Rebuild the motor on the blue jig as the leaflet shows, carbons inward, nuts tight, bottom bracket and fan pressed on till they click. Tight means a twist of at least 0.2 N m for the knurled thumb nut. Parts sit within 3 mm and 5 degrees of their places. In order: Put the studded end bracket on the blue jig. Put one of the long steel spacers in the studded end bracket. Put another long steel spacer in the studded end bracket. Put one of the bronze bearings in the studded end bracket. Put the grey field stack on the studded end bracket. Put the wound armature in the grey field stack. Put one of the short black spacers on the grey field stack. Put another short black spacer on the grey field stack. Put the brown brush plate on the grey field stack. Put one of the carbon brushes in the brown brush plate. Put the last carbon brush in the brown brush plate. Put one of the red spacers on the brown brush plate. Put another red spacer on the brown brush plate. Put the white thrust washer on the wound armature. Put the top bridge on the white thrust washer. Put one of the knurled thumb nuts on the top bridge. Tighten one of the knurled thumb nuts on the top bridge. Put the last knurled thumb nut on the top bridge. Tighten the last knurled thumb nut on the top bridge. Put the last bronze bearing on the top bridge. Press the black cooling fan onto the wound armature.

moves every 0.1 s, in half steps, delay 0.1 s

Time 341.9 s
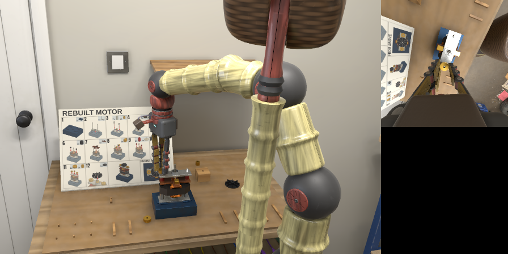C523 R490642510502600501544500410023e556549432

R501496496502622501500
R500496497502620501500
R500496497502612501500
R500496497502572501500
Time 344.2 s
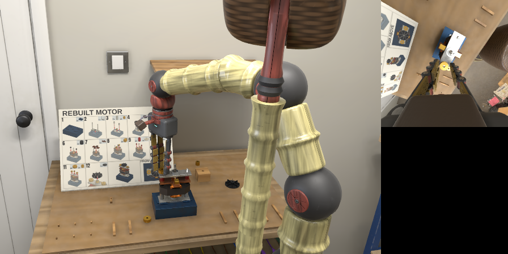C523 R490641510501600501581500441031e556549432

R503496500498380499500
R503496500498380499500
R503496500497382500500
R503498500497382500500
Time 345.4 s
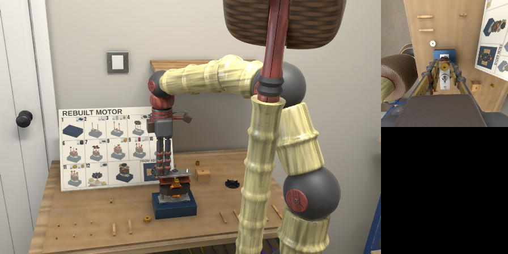C523 R490641510501600500455500589031e556549432

R502498497498382499500
R501498498498382499500
R503496500500382500500
R504496498499380502500
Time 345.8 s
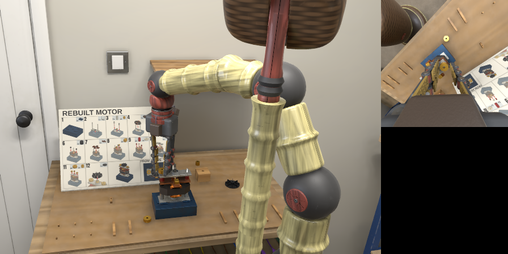C523 R490642510501600501402501522031e555549432

R504496498498388499484
R503496500500430500500
R501498498
hold
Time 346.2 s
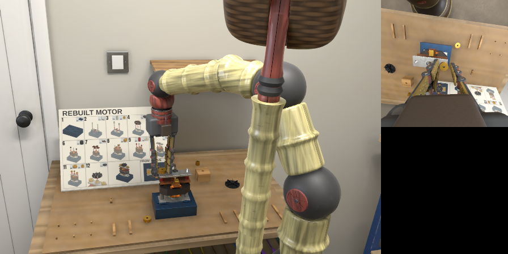C523 R490641510501600501408501460031e556549432

R504496498500500500500
hold
hold
hold
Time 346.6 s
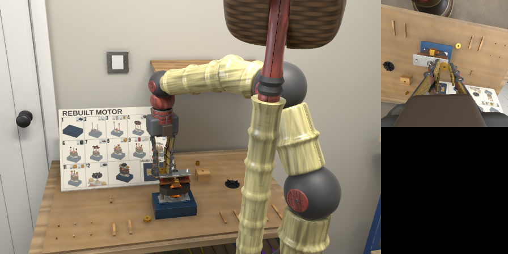C523 R490642510501600501409501459023e556549432

R500496497500508500500
R500496497500550500500
R500496497500594500500
R500496497502616501500
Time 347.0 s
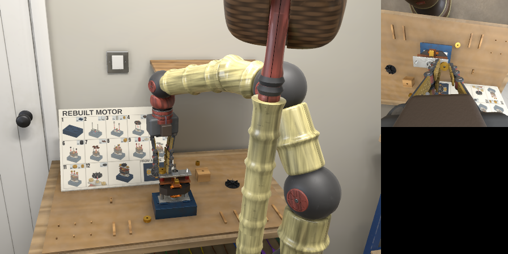C523 R490642510501600501402501482023e555549432

R501496498502620501500
R501496498502622501500
R501496498500622503500
R501496498500620503500
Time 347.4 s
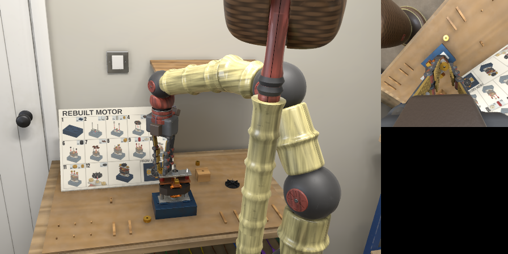C523 R490642510502600501417501556023e555549432

R501496498502620501500
R501496498502622501500
R501496498503622502490
R501496498503622502500
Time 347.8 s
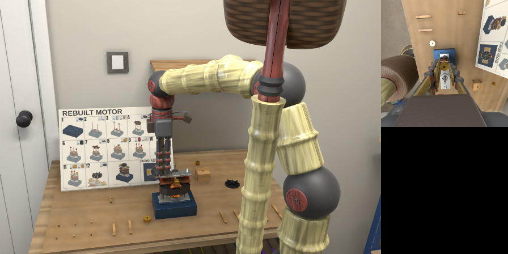C523 R490642510502600500491500600023e555549432

R502496497502620501500
R502496497502620501500
R502496497502622501500
R502496497502622501500
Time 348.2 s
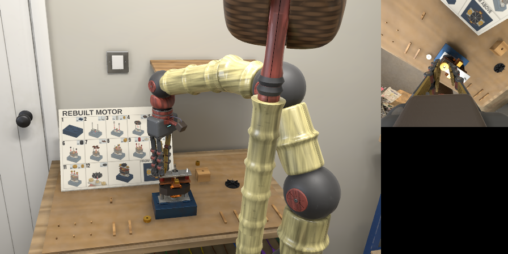C523 R490642510501600500579499562022e556549432

R502496497502620501500
R502496497502620501500
R502496497502622501500
R501496496502622501500
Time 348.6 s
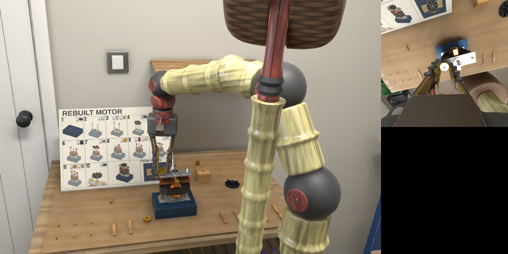C523 R490642510501600500599499489022e556549432

R501496496502620501500
R501496496502620501500
R501496496502622501500
R501496496502622501500
